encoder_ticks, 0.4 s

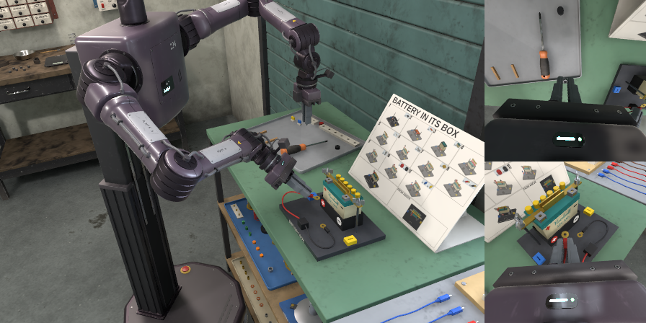R joints 59 28 -96 103 -22 -79 -60, 529 -31 96, 79 -8 -61, -10 -99 0, 8. L joints 109 53 -119 103 -74 8 -5, 473 280 173, 0 0 -100, 61 -80 0, 9. Torso joints 840. Base. Camera 710 -993 814, -31 79 -52, 95 31 -8
2718,2368,955,3225,1801,1152,1367,8,3286,2655,693,3223,1203,2134,1996,9,840,0,0,2048

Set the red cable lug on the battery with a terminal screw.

2967,2510,728,3341,1938,1497,1200,0,3255,2509,738,3192,1209,2153,2114,0,838,0,0,2048
